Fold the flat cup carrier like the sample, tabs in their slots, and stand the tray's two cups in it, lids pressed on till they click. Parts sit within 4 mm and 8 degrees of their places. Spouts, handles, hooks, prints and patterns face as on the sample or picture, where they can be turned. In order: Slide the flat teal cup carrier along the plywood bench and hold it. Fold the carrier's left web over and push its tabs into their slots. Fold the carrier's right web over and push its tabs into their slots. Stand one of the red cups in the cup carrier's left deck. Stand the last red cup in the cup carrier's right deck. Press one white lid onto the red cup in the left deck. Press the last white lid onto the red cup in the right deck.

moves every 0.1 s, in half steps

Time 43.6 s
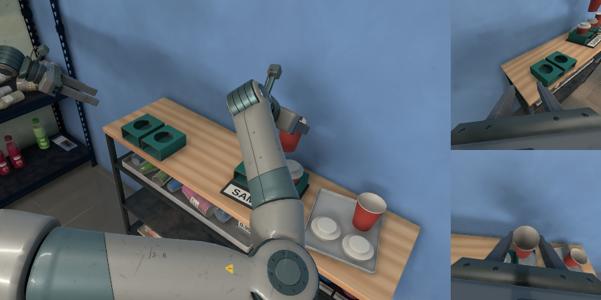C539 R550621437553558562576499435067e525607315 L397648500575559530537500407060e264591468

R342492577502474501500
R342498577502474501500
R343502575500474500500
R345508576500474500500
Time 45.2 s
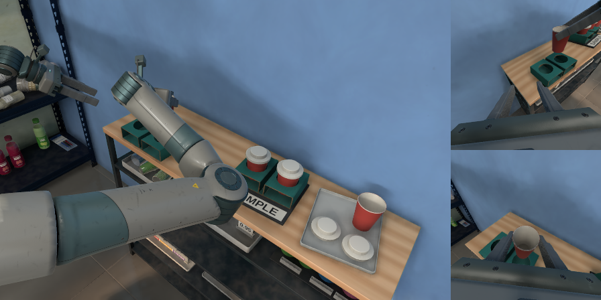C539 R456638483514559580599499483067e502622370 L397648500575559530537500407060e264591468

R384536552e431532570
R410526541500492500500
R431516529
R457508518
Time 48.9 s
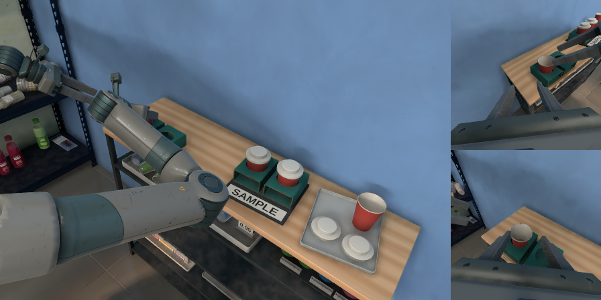C539 R441649480512558580599499486083e495632374 L397648500575559530537500407060e264591468

R615464424500522500500
R637472422500526500500
R650474420500528500500
R655478420500528500500e564484400
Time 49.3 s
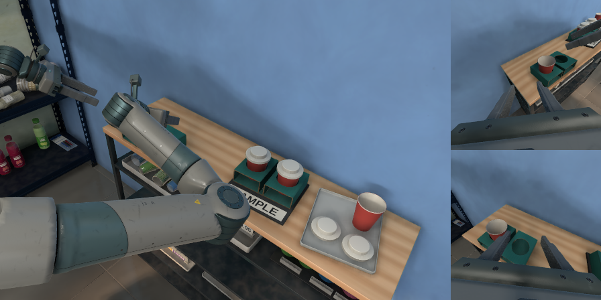C539 R462645469522558578596500473083e505628361 L397648500575559530537500407060e264591468

R655480420500530500500
R655482420500530500500
R657484419500530500500
R657486419500530500500
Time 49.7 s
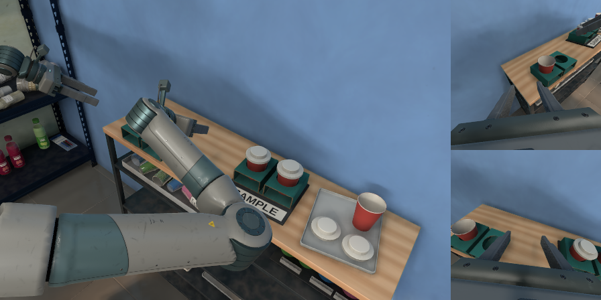C539 R486643457534558574591500458083e514625345 L397648500575559530537500407060e264591468

R657486419501530498500
R657486419501530498500
R657488419501530498500
R657490419500530500500
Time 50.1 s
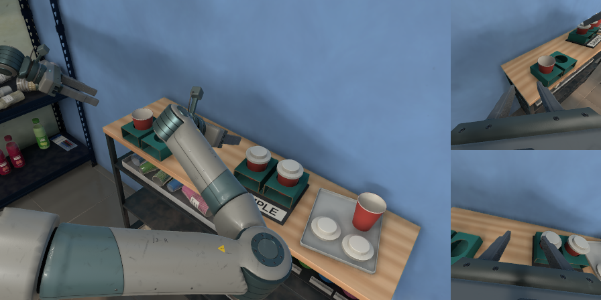C539 R511641445545558568583500445083e520621329 L397648500575559530537500407060e264591468

R655494418500530500500
R654494417500530500500
R654496417500530500500
R654496417501530498500
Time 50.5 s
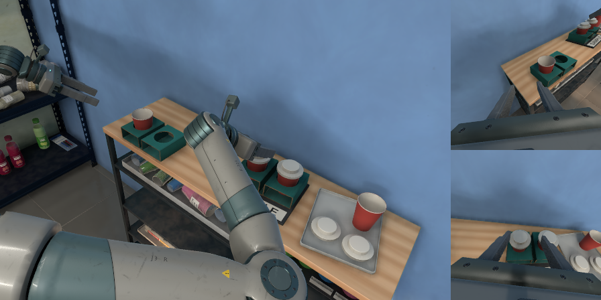C539 R535640433555558560574500432083e523617314 L397648500575559530537500407060e264591468

R655498418501530498500
R655498418501530498500
R654502415500530500500
R652504415500530500500
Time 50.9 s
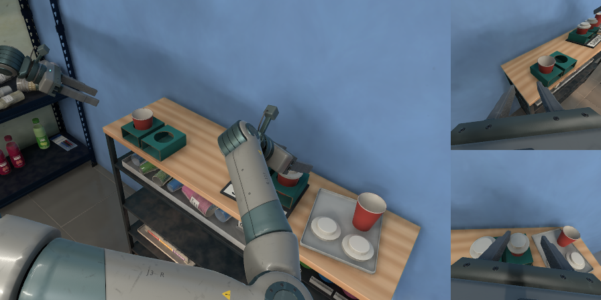C539 R559641421564558550562500421083e523613304 L397648500575559530537500407060e264591468

R652506415500530500500
R651506418501528498500
R646510419501526498500
R638518424501524498500
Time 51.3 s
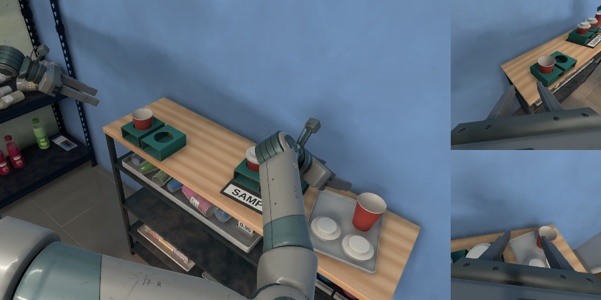C539 R582642408571558540550500413083e523611297 L397648500575559530537500407060e264591468

R623526431501518498500
R606534442501512498500
R579534455
R557530468500504500500
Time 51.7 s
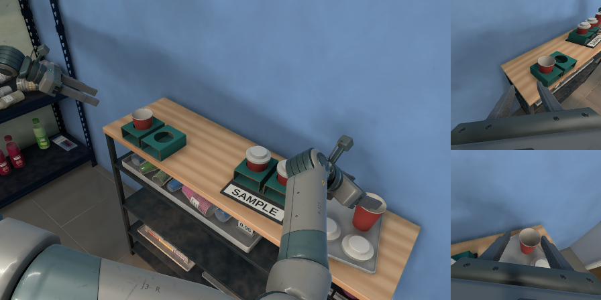C539 R599648400573558536544500410083e523611295 L397648500575559530537500407060e264591468

R533520481
R517512489
R507504494
hold
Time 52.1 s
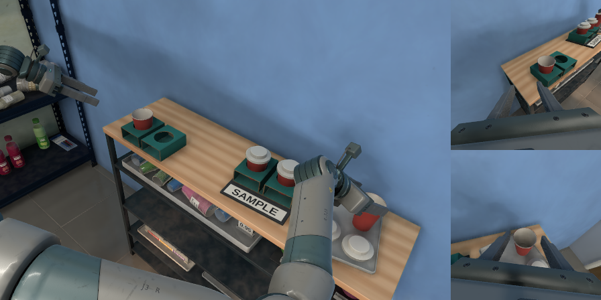C539 R602650398574558535543500410083e523612294 L397648500575559530537500407060e264591468

hold
hold
R498498499
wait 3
R496498500
hold
hold
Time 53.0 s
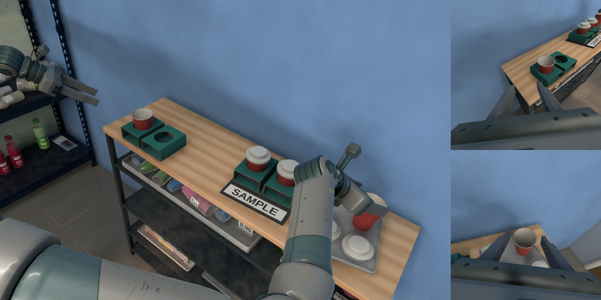C539 R602650398574558535543500410083e523612294 L397648500575559530537500407060e264591468

hold
hold
R503510503
R508526507
R517540511
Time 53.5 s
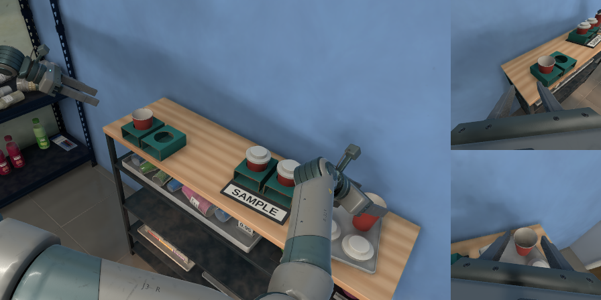C539 R603652399574558535543500410083e523613295 L397648500575559530537500407060e264591468

R523546513
R524538511
R518526509
R511512506
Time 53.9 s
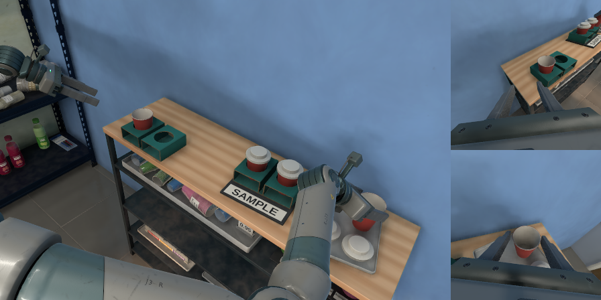C539 R606659401573558535543500410083e523616299 L397648500575559530537500407060e264591468

hold
hold
R499496497501500498482
R498496499
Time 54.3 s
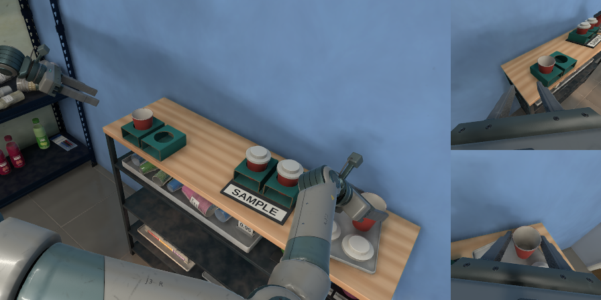C539 R607659401574558535543500410070e522616299 L397648500575559530537500407060e264591468

hold
hold
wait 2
R499488497
R499476497
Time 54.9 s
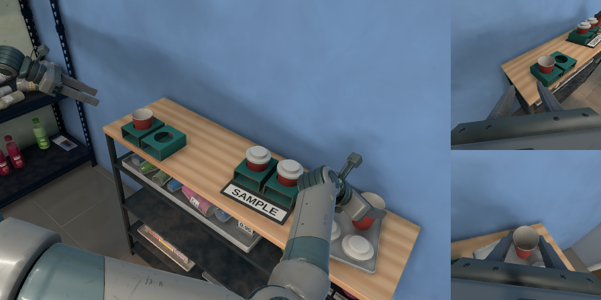C539 R607659401574557535543500410066e522616299 L397648500575559530537500407060e264591468

R499452497
R498432499
R496410500
R488396504500498500500
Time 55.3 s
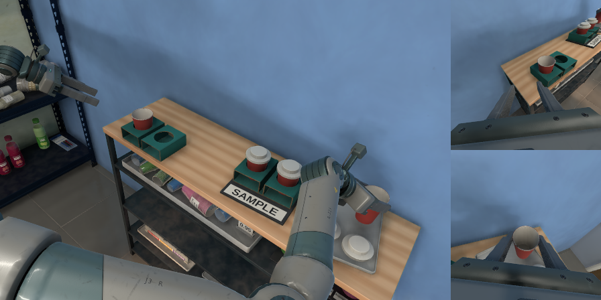C539 R607650401574557535543500410067e523613299 L397648500575559530537500407060e264591468

R472394513500494500500
R450402524500490500500
R420418540500486500500
R397430553500482500500
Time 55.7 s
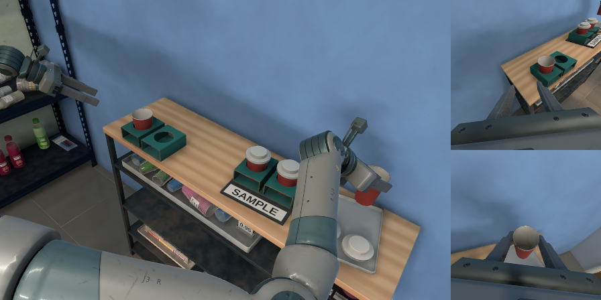C539 R601635404572557538547500412066e524608299 L397648500575559530537500407060e264591468

R375442564500478500500
R362450570500474500500
R356456574500474500500
R354460575500472500500
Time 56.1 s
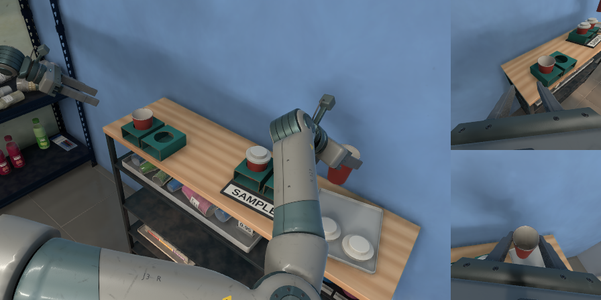C539 R581627414567557547557500418067e524607300 L397648500575559530537500407060e264591468

R351468576500472500500
R351476576499472502500
R349480575499472502500
R349482575500472500500
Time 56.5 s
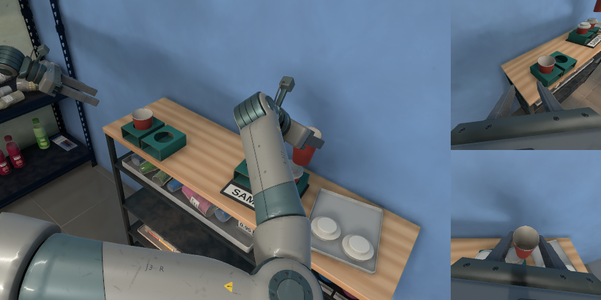C539 R558623426560557556569500427066e525607307 L397648500575559530537500407060e264591468

R349488575500472500500
R349494575500472500500
R349500575502472501500
R347504575502472501500
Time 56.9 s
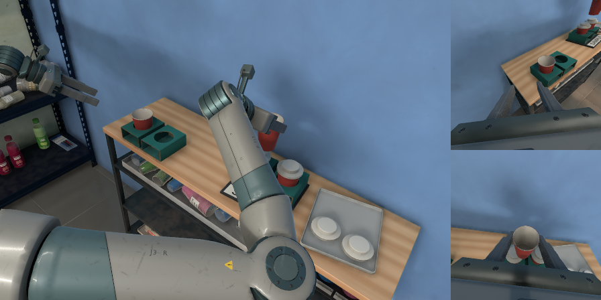C539 R535622438551557564578500438067e524609317 L397648500575559530537500407060e264591468

R347510575502472501500
R348514573500472500500
R350520573500472500500
R351524572500472500500
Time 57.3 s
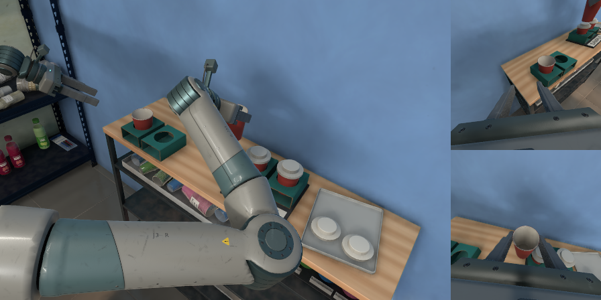C539 R512624450541557571587500450066e522612331 L397648500575559530537500407060e264591468

R353532572500472500500
R353536570500474500500
R354542569499474502500
R357544567500474500500
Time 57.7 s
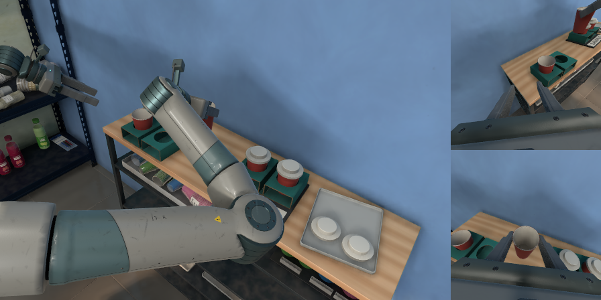C539 R489630461531557576593500463066e517617345 L397648500575559530537500407060e264591468

R362548565500476500500
R370548560502480501500
R386550553502484501500
R404548545
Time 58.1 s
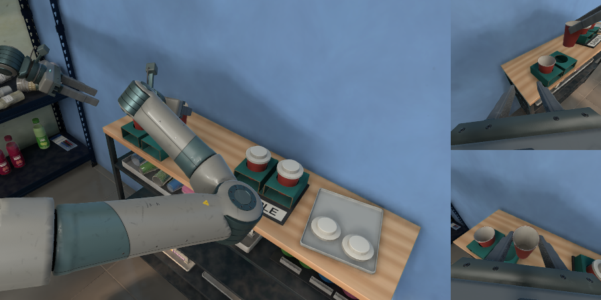C539 R469637471522557579596500474066e509622358 L397648500575559530537500407060e264591468

R426542532500494500500
R447532522
R467520513
R483510506
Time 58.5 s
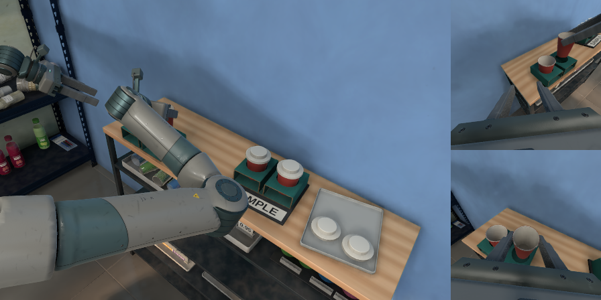C539 R459643476520557579597499476066e504626365 L397648500575559530537500407060e264591468

hold
hold
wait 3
R501498496
R504498495
